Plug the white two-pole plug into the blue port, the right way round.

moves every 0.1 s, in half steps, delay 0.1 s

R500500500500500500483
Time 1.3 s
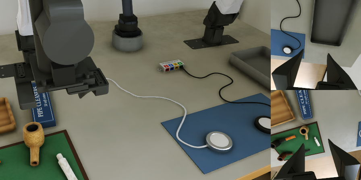C534 R468579357501600500593499537075 L606580413499600499593501538075

R501500504500492500500
R504500514500482500500
R507500530500458500500
R512502551498430499500
R517504567498406499500
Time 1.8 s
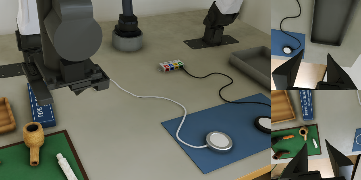C534 R470579363501600500581499559058 L606580413499600499593501538075

R518506576498394499500
R519510579498390499500
R519512579498390499500
R517514578500392500500
R517518578500390500500
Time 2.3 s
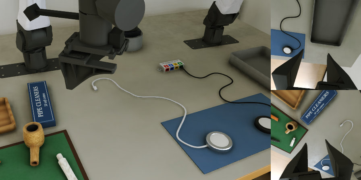C534 R474581379501600500515499599058 L606580413499600499593501538075

R517522578498390499500
R517526578498390499500
R517530578500388500500
R515536573500390500500
R513544566500392500500
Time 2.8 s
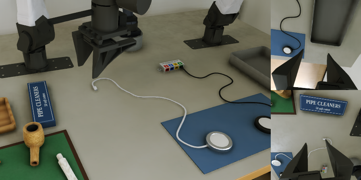C534 R478588400501600502425499566058 L606580413499600499593501538075

R512554557501394498500
R508556543501402498500
R505554529500414500500
R505544517500436500500
R504530508500458500500
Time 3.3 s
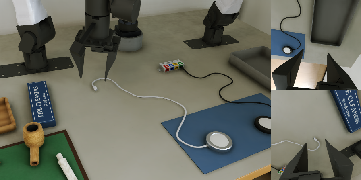C534 R480600409499600502400499499058 L606580413499600499593501538075

R501518503499478497500
hold
hold
R501500498500498500500
hold
hold
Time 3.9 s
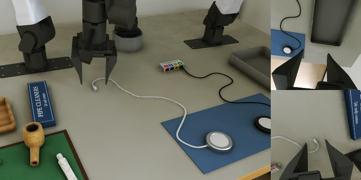C534 R480602410500600502401500490058 L606580413499600499593501538075

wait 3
R502504507500496500468
R502510511499494497500
R500516513499492496500
R500518513499492496500
R501518509
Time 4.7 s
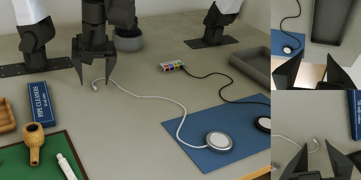C534 R480604412501600502401502486058 L606580413499600499593501538075

R502516505501496498500
R503516503
R501514503
hold
hold
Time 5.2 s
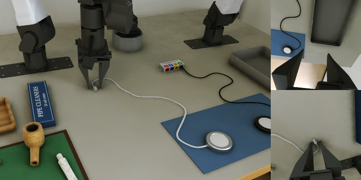C534 R480607413502600502401502484026 L606580413499600499593501538075

hold
hold
hold
R501506503500498500474
hold
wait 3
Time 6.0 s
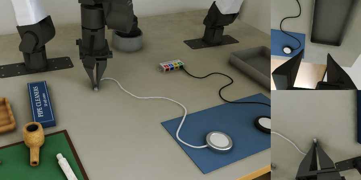C534 R481607412503600501401503483007 L606580413499600499593501538075

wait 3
R499498502501512503500
R505488504501528503500
R525474507501556503500
R548464508502580501500
R568468511502598501500
R575476515501604503500
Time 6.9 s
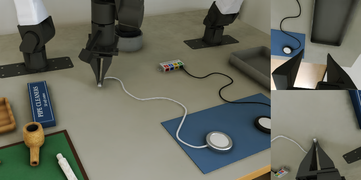C534 R485603413502600501401502515007 L606580413499600499593501538075

R578484519501608504500
R580488519501610504500
R581494517501610503500
R579496517499610502500
R580500519499610502500
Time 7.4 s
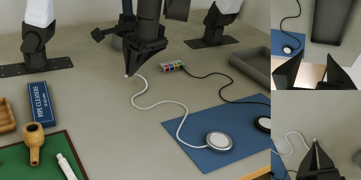C534 R504599417502600501448500585007 L606580413499600499593501538075

R580502519501608503500
R583504522502610501500
R584504527502608501500
R581506530502608501500
R574508530502604501500
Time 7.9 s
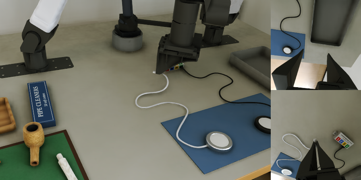C534 R526600424502600501542498591007 L606580413499600499593501538075

R563512532502594501500
R550512534502578501500
R531512528500554500500
R514510520499532502500
R505506510499516502500
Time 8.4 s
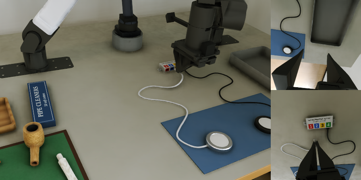C534 R537602430503600500586497550007 L606580413499600499593501538075

hold
hold
hold
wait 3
R496506505500502500500
R494510511
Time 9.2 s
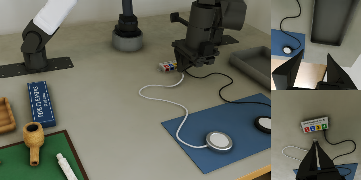C534 R538602432503600500590498544007 L606580413499600499593501538075

R494512513499504497500
R495510513499504496500
R495508513
R495504513501502498500
R496502511
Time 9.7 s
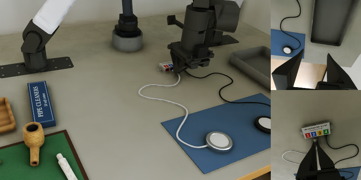C534 R536605435504600500590497543007 L606580413499600499593501538075

R495500513
R494500517502502501500
R491498520504502501500
R492498516
R493498514506500502500
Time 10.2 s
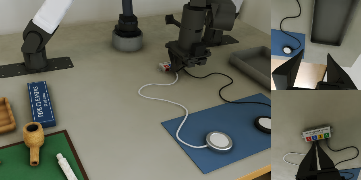C534 R535605437504600500591496542007 L606580413499600499593501538075

R493498514
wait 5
R495496520509494503500
R495496526512490502500
R500496530515490501500
R502494532515492499500
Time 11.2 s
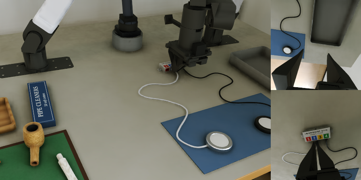C534 R535606437504600500589496545007 L606580413499600499593501538075

R503492535517496500500
R500492538519498500500
R490492541523502506500
R475492547526506511500
R462490555530508517500
R447486562535508523500
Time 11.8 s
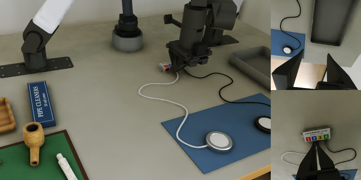C534 R535606438504600501588496547007 L606580413499600499593501538075

R440484568533506526500
R435482573
R436480569
R436480569529498525500
hold
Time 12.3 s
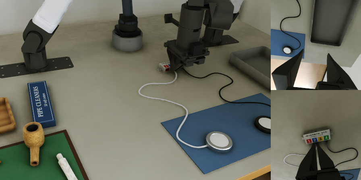C534 R534605440504600502590495542007 L606580413499600499593501538075

hold
R450488553528498522500
R467492535521500518500
R481496519513500511500
R497498503506500502500
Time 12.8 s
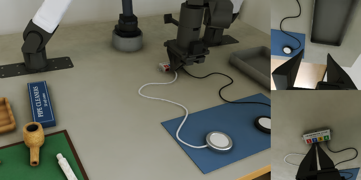C534 R534606439504600500591497542007 L606580413499600499593501538075

R506500496501502498500
R510500489496502494500
R510500491
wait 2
R504500499501500498500
R499500504502500501510
R499500504502500501508
R499500502502500501500
R499500502
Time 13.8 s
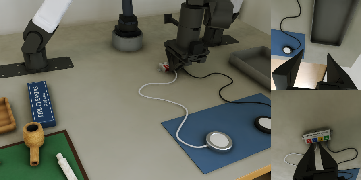C534 R535606438505600500591496542015 L606580413499600499593501538075

hold
R500494500
R503488499
R504472495
R505458493502498501525
R503446492
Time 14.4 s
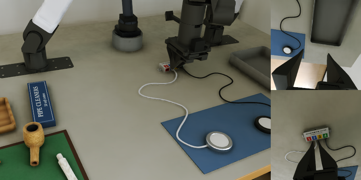C534 R535601437504600500591496542021 L606580413499600499593501538075

R502442494
R501450498
R502460501
R500476500
hold
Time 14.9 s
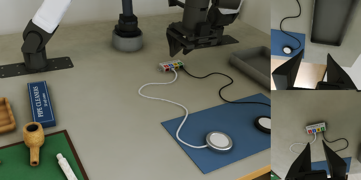C534 R536591436504600500591496542040 L606580413499600499593501538075

hold
hold
hold
hold
hold
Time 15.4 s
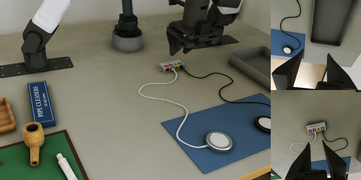C534 R536591436504600500591496542040 L606580413499600499593501538075

hold
hold
hold
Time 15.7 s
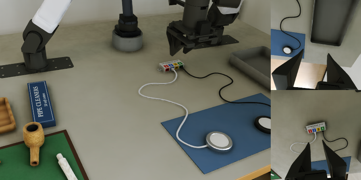C534 R536591436504600500591496542040 L606580413499600499593501538075

hold
hold
hold
hold
R499496502
done
